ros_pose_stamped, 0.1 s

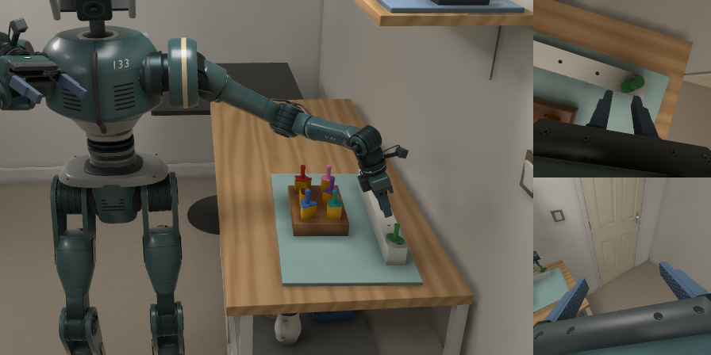R 446 -26 1347, 61 72 -32, 79 -57 23, 110. L 258 727 953, -1 34 -94, 100 2 0, 30. Base. Camera 1718 244 1797, -89 10 -45, 10 99 2
right_pose: {position: {x: 0.4461, y: -0.0260, z: 1.3471}, orientation: {x: -0.689, y: -0.431, z: -0.555, w: 0.178}}
right_gripper: {position: 0.1100}
left_pose: {position: {x: 0.2576, y: 0.7268, z: 0.9528}, orientation: {x: -0.688, y: -0.705, z: -0.120, w: 0.122}}
left_gripper: {position: 0.0298}
base: {forward: 0.0000, left: 0.0000, turn_left: 0.000}

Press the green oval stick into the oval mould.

right_pose: {position: {x: 0.4466, y: -0.0260, z: 1.3469}, orientation: {x: -0.689, y: -0.431, z: -0.555, w: 0.178}}
left_pose: {position: {x: 0.2787, y: 0.7530, z: 0.9380}, orientation: {x: -0.657, y: -0.733, z: -0.117, w: 0.129}}
base: {forward: 0.0000, left: -0.0001, turn_left: 0.000}
